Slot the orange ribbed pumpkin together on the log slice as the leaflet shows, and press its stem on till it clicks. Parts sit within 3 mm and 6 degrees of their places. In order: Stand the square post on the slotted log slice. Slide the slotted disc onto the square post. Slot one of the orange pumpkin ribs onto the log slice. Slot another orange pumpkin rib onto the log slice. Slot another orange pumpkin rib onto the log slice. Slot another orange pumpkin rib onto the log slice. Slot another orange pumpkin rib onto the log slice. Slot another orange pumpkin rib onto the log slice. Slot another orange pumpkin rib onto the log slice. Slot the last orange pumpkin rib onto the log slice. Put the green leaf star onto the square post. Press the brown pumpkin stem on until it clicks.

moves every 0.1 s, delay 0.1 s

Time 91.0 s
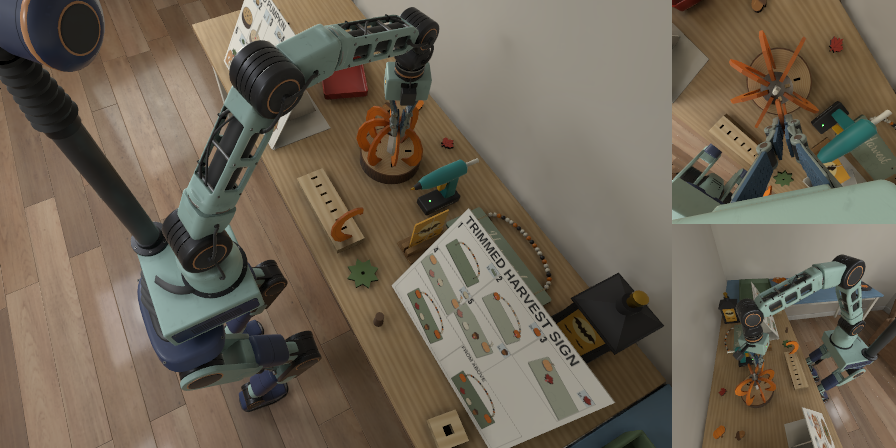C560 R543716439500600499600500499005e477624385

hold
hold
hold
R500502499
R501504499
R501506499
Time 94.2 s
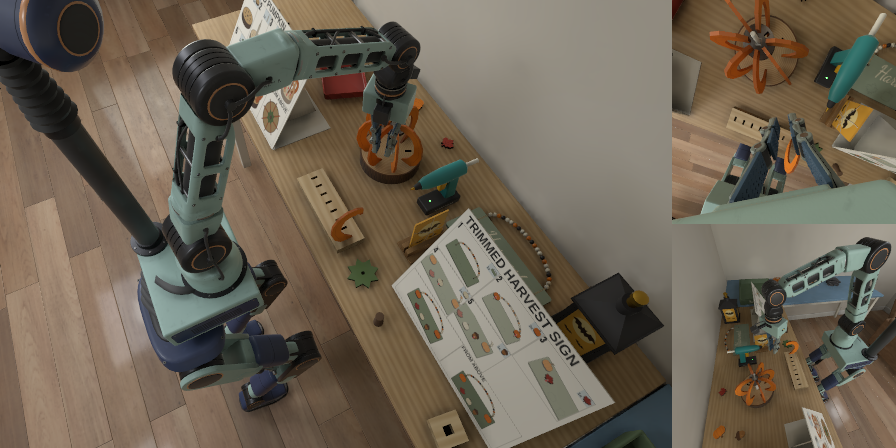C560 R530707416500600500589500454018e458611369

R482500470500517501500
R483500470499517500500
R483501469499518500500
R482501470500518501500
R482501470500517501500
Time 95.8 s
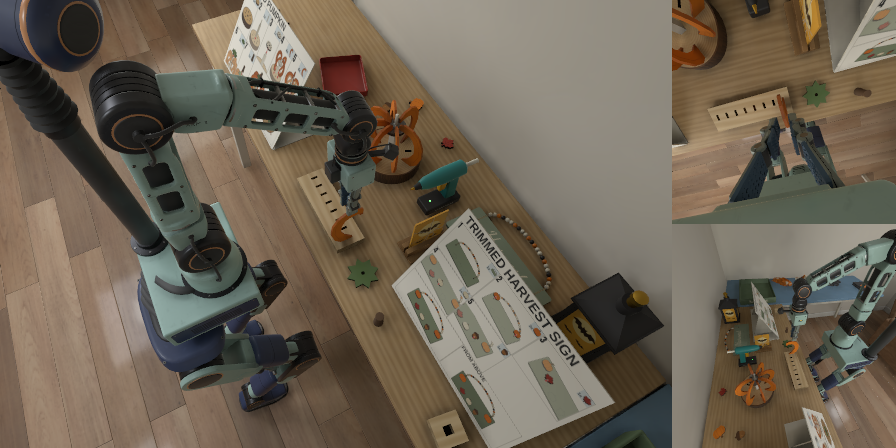C560 R511715385499600500545500411018e438607355

R501515501
R501520501
R500520500
R500516500
R500511500
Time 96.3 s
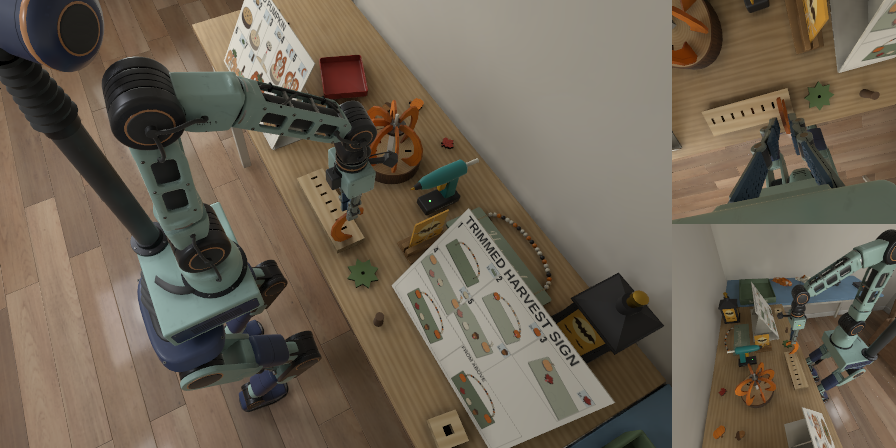C560 R511724385499600499545500411018e443607357

R500506500
hold
hold
hold
R500500500500500500482
hold
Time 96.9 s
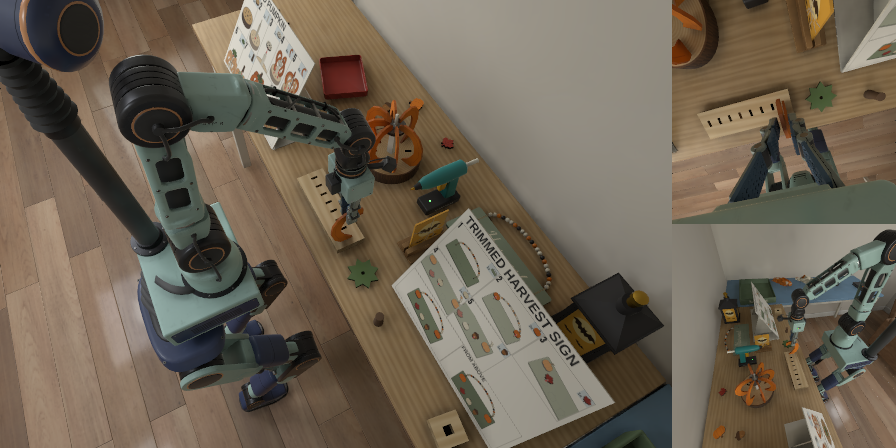C560 R511726385499600500545500411018e443607358

hold
hold
hold
hold
hold
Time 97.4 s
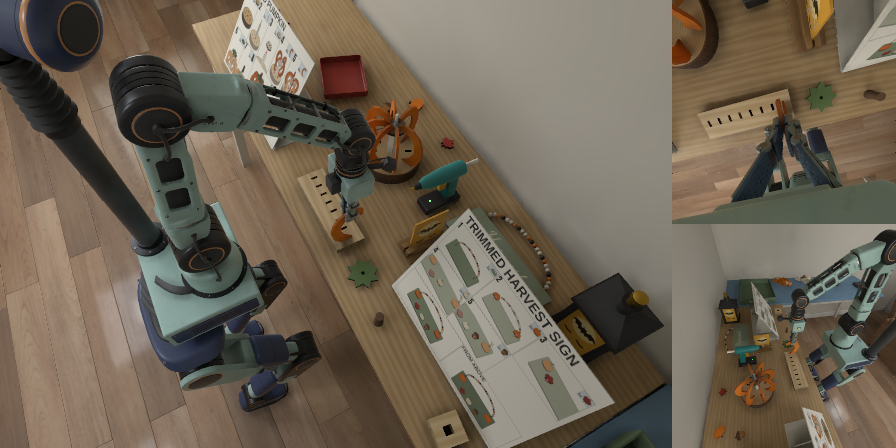C560 R511726385499600500545500411005e443608358

hold
R500490500
R500478500500499500500
R504468504500494500500
R508465508500489500500
R512470511500485500500
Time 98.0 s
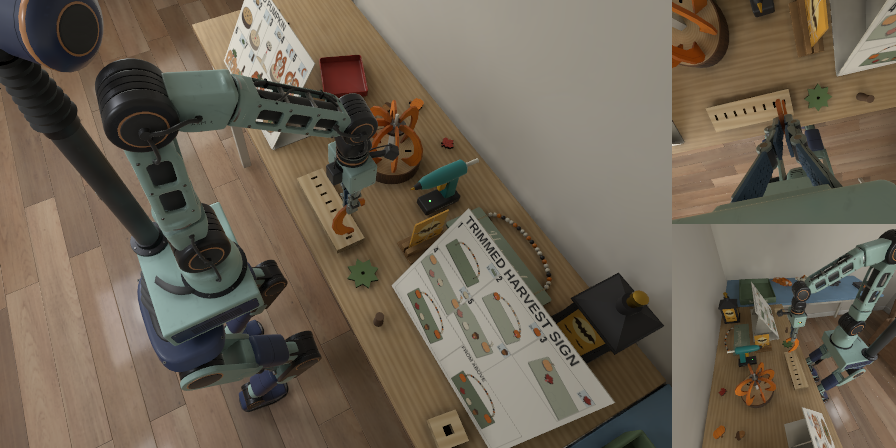C560 R513713387500600500552500415005e439607355

R514479513500483500500
R516485514500481500500
R516487515500481500500
R514487514500481500500
R514486514500481500500
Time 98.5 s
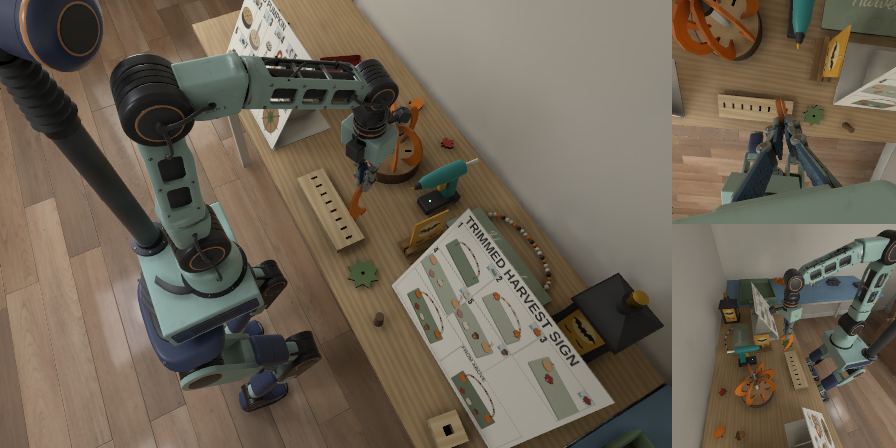C560 R522703395499600500581500442005e445608359

R515486514500481500500
R516487514500481500500
R515486513500481500500
R515486513500481500500
R515486514500482499500
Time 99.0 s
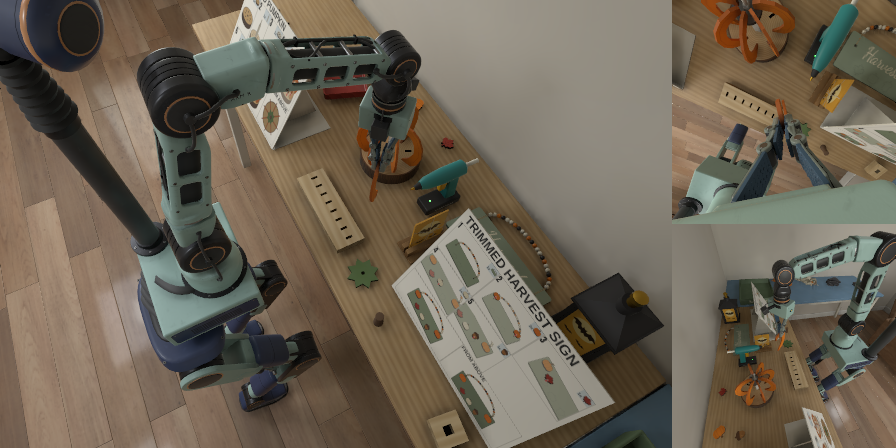C560 R530696402499600499596501471005e453609364

R515487515500481499500
R514487514500481500500
R514487514500482500500
R514487515500481500500
R514488515500481500500
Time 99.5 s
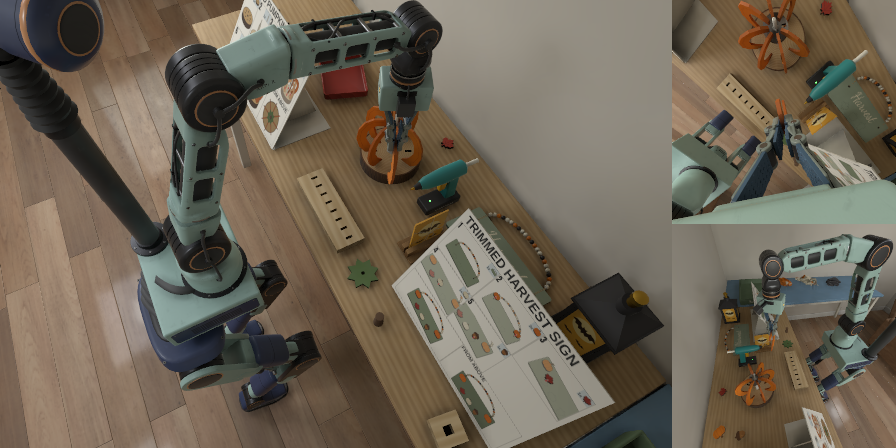C560 R538688410499600499600501507005e461612369

R514488515501481500500
R513489515501481500500
R512489515500481499500
R512490516500481499500
R511491516500482500500e514510513
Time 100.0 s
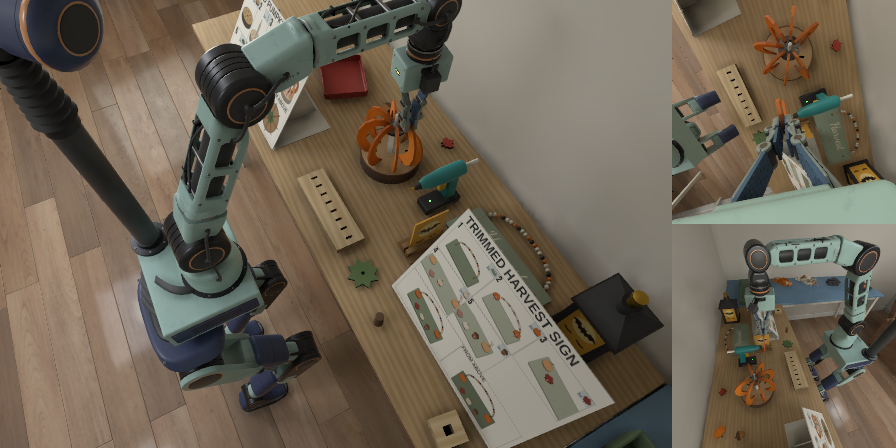C560 R546682420500600499589501546005e470616374

R512491516500482500500
R511491518500481500500
R510492517500481500500
R509494517500481500500
R508495518500481500500
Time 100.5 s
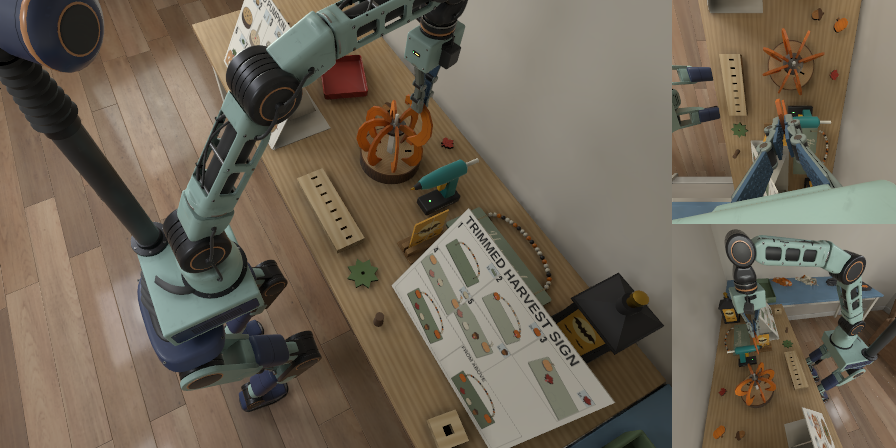C560 R551678428499600499569501572005e479623381

R507496519501481500500
R506497519501482500500
R504498516500486499500
R503500513500489499500
R502501514500488500500
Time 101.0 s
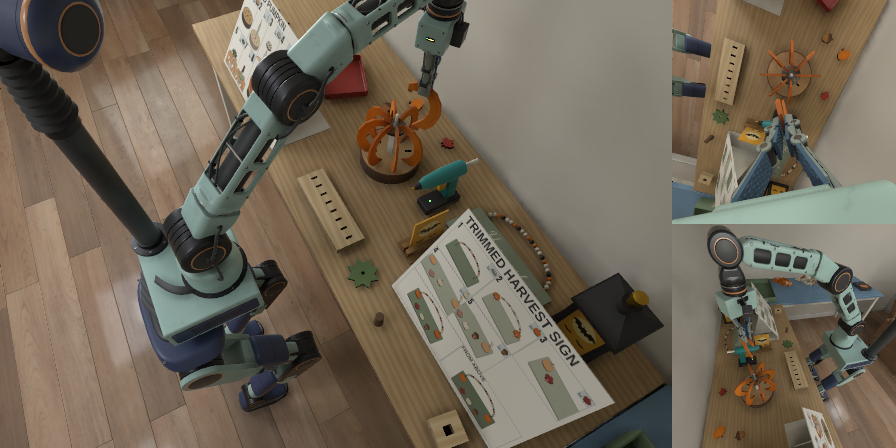C560 R554676437500600499545501590005e486630387

R503504517500485500500
R504511520500483500500
R504517521500482500500
R504529520500483500500
R504540518500485500500
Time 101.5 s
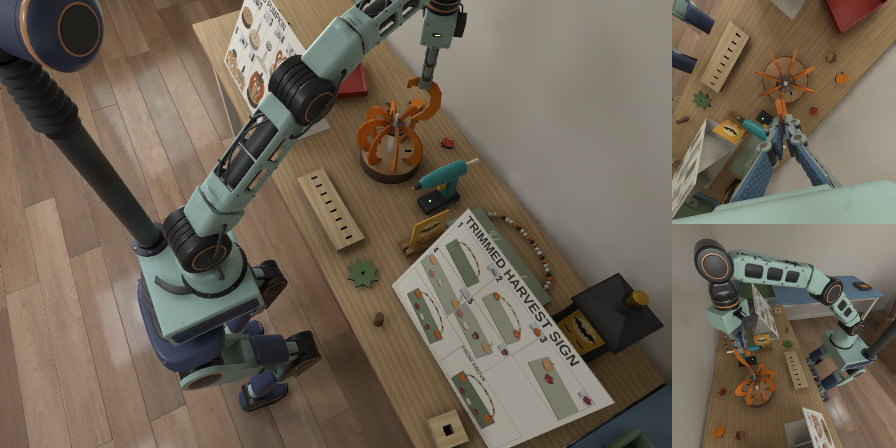C560 R556684448499600499514501599005e491639394

R503548514501488500500
R502552509501492500500
R501548503
R501543501
R500531500
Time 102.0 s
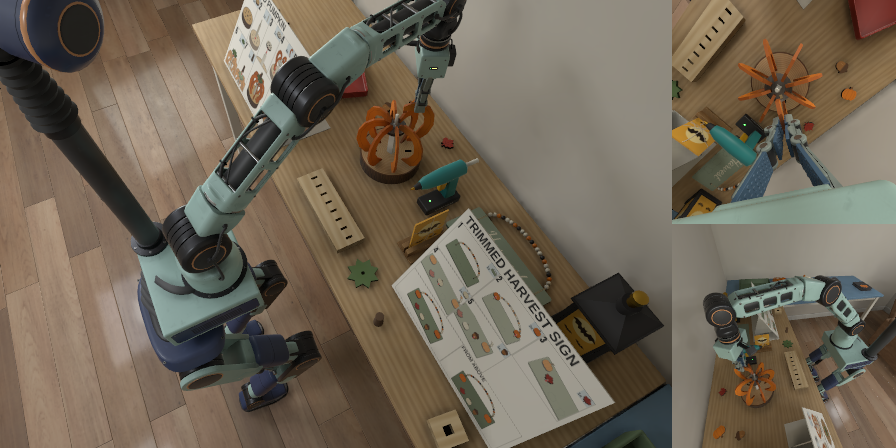C560 R556713452499600499502501600005e491639394

R500517500
R500508500500499500500
hold
hold
hold
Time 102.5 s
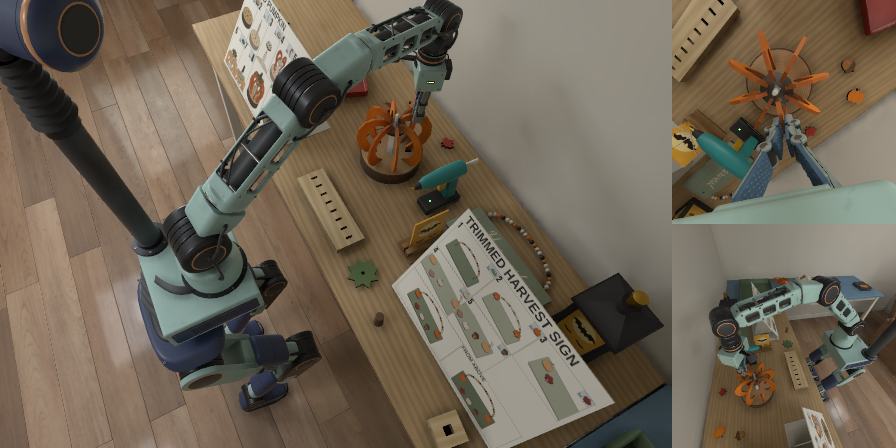C560 R556716452499600499501501600005e492639393

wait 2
R500501500
R501502501
R501505501
R501506501
R500507500
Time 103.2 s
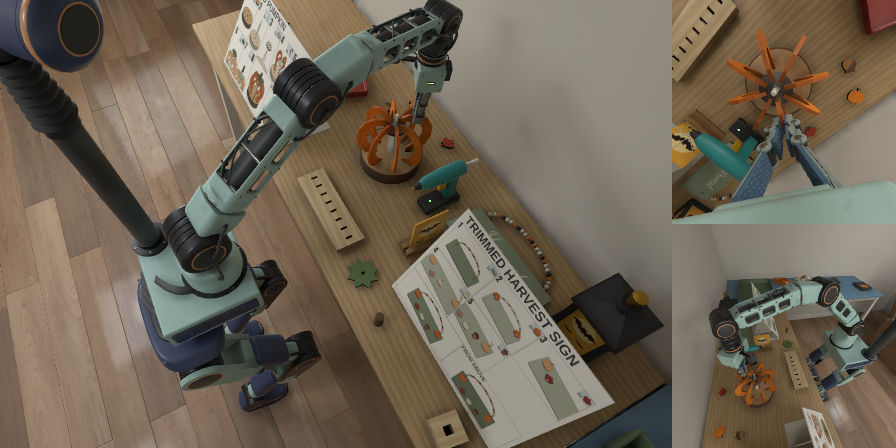C560 R557718452499600499501501600005e492640394

R500508500
R500508500
R500507500
hold
R500501500
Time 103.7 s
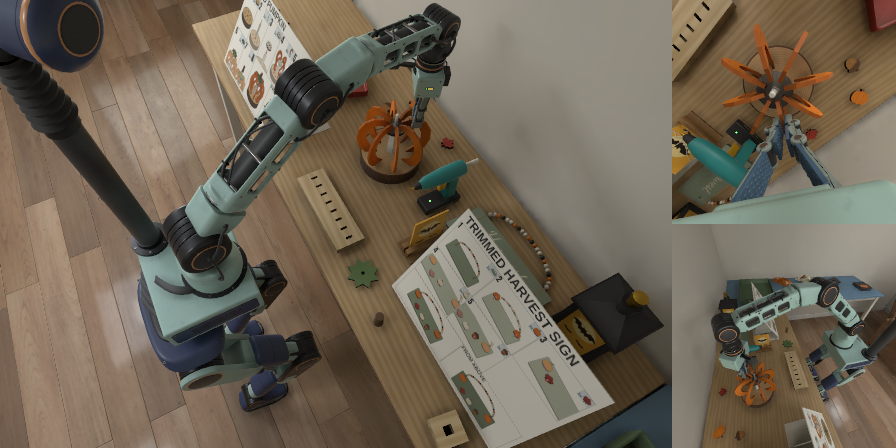C560 R557721452499600499501501600005e493640394

hold
hold
R500501500500500500512
hold
hold
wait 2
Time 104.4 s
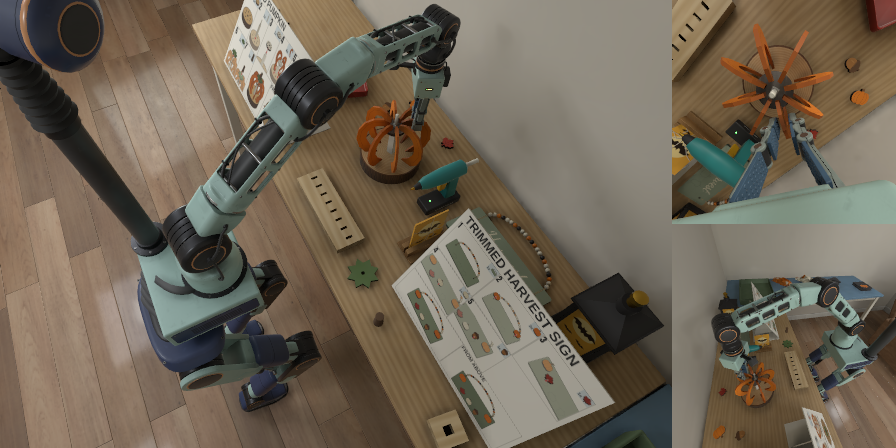C560 R557722452499600499501501600018e493640394

hold
R500489500
R499478499500501500504
R496468492500502500500
R493465482500504500511
R487477466500509500500
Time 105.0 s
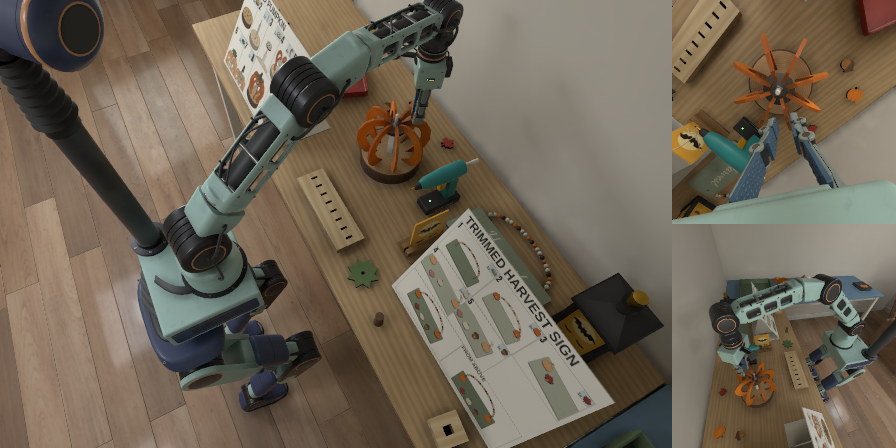C560 R555709449499600500504500600028e489635390

R482495454500512500515
R480502449500513500500
R480502449500513500516
R480504449500514500500
R481505450499514501515
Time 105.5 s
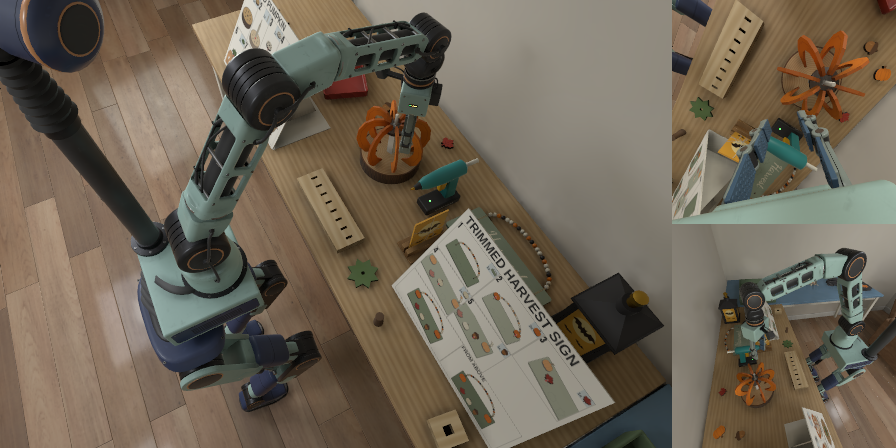C560 R544709422501600501529499596054e473618373

R481506449499513501500
R481507450499513501514
R480510449500513501500
R480513450500513500514
R481516453499512500500
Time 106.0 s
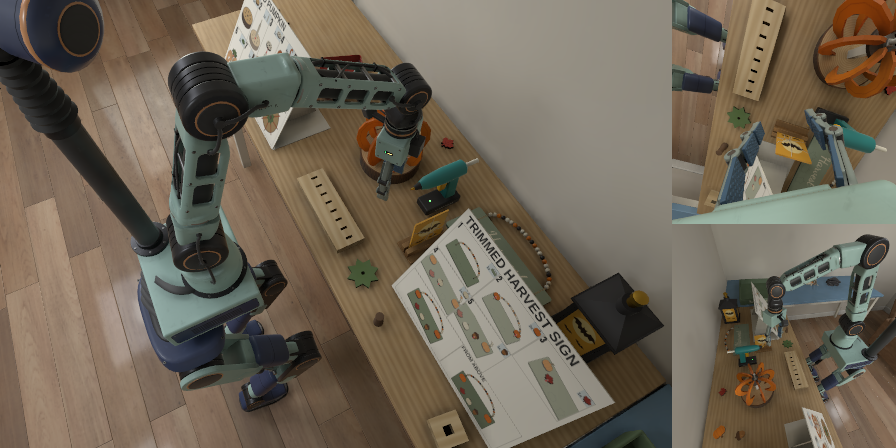C560 R534714394500600501552499585079e458610362

R482519453499512501513
R483523454499512501500
R483527456499512500511
R484532461499510500500
R486536464500509500504
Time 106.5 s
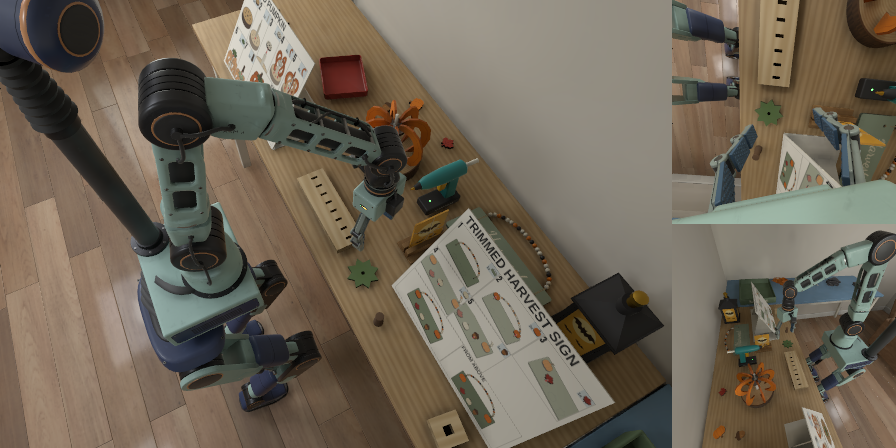C560 R524728369500600500570500572100e451609357

R491539474500507500500
R494539484499504500500
R497531493
R499518498
R500507500
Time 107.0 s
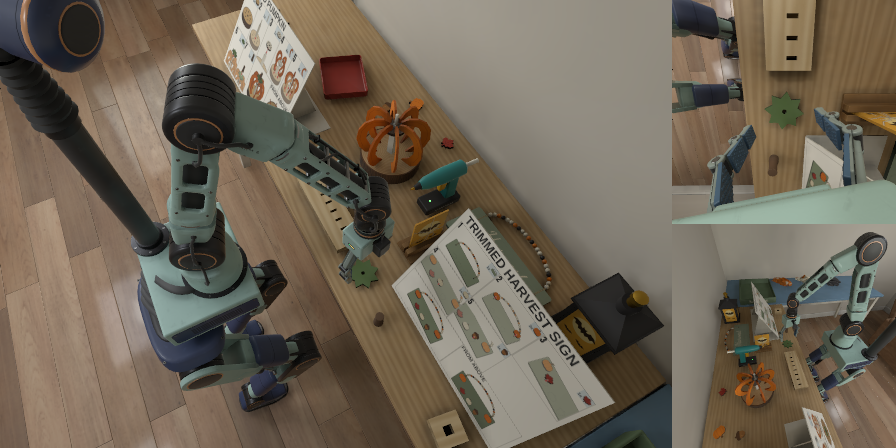C560 R521745361500600500574500567102e460611357

hold
R500500500
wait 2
R500508501
R501517502
R501523502
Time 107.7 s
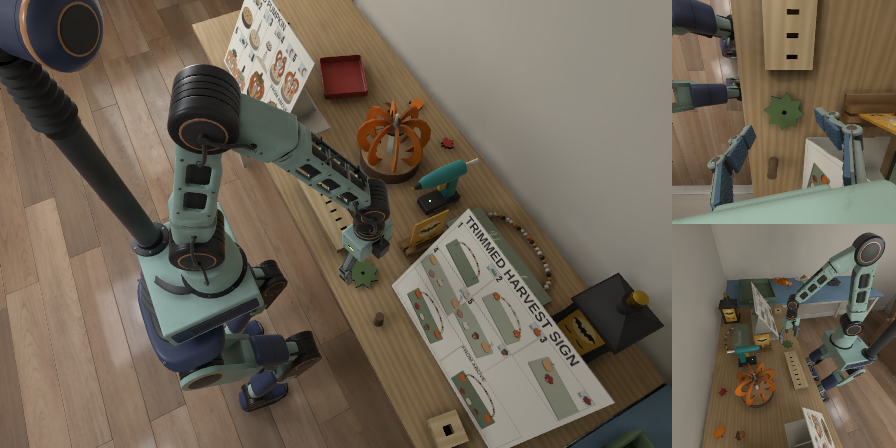C560 R521748361500600500574500567102e464612358

R500523501e520507507
R500518500
R500512500500500500500
R500506500
hold
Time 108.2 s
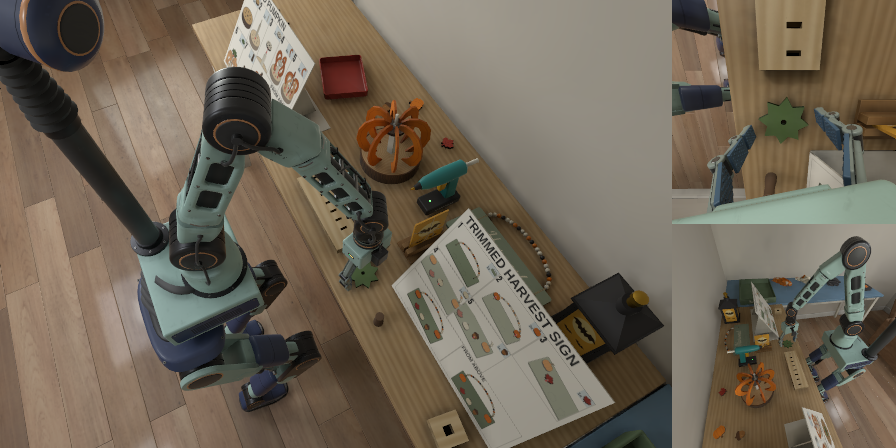C560 R521758362500600500574500567102e471615360

R500500500
hold
R500500500500500500460
R500500500500500500460
R500500500500500500460
